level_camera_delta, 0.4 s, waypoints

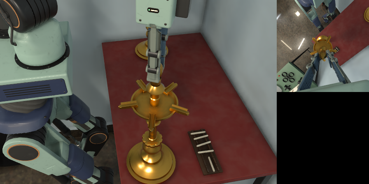R 35 362 431, -1 100 0, 30 0 96, 30. Base. Camera 1466, 0 71 70, 100 0 0

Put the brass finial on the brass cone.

R501501500500500500514 B500500500
